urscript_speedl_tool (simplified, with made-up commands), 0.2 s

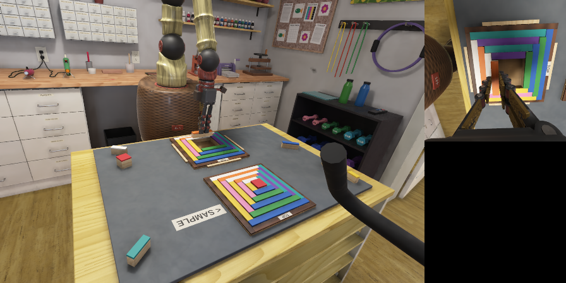R -10 373 890, -1 100 0, 50 0 -87, 18. Base. Camera 1322, 4 44 90, 100 -9 0

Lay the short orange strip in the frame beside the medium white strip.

speedl(in_tool([-0.001, 0.006, 0.047, 0.00, 0.00, 0.00]), a=5)
rq_move(231)
set_base([0.000, 0.000, 0.00])
